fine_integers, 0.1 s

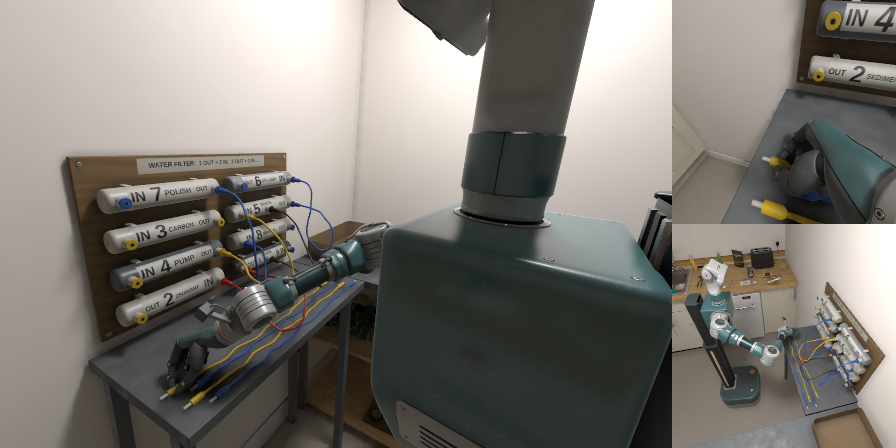R 552 99 13, -7 54 -84, 99 10 -1, 3, tips 16 34 123, 16 59 125, 7 45 64, -10 42 57, -22 42 51. Base. Camera 6 312 505, 58 -77 -27, -79 -61 5
55244,9858,1338,-17894,-19685,-5135,280,1612,3410,12336,1621,5916,12453,676,4463,6353,-988,4239,5654,-2202,4152,5122,0,0,0

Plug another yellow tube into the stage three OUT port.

55253,9882,1499,-17897,-19687,-5129,0,1512,4010,12236,1621,5316,12353,669,4478,6362,-999,4294,5705,-2138,4162,5171,4,4,3
